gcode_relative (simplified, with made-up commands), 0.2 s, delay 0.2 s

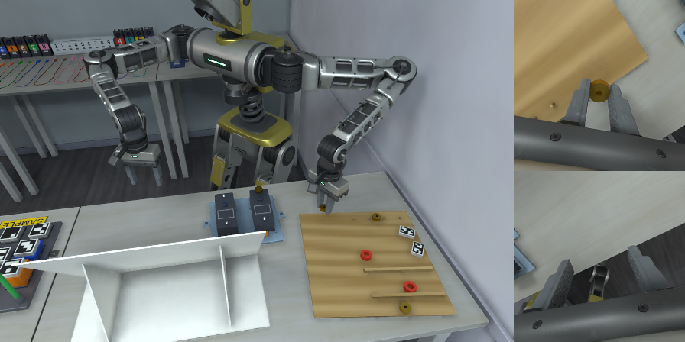R 439 0 132, 0 0 -100, 55 -84 0, 68. L 135 431 57, 0 1 -100, -20 -98 -1, 23. Base. Camera 790 744 772, -58 -51 -63, -65 76 -2

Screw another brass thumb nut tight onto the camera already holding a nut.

T2 G91 G1 X22.0 Y-15.9 Z7.0 A-0.3 B-0.5 C18.8 S11.5
